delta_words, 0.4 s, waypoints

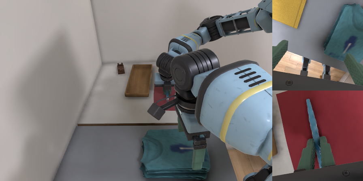R 102 630 910, 4 94 35, 100 -1 -8, 12. L 96 427 386, 0 100 0, -11 0 99, 110. Base. Camera 656, -4 56 83, 100 8 0

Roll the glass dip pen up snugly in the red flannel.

R right 1 down 12 tipaway 0 open 10 L right 0 B500500500
